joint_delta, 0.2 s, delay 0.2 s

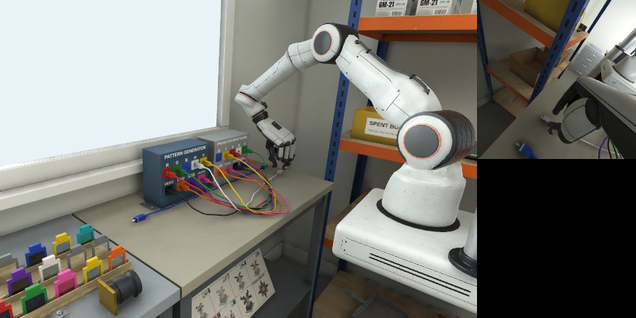R joints 17 51 72 -56 108 129, 575 -273 44, 3 -14 -99, -99 -14 -1, 9, tips 21 45 177, 22 88 178, 9 62 105, -14 57 94, -31 56 85. Torso joints 486. Base. Camera 6 783 427, 56 -77 -30, -79 -61 6

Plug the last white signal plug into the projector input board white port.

R501519499511473520499t500500500i500501500m500499499r500500500l500500500 B500500500
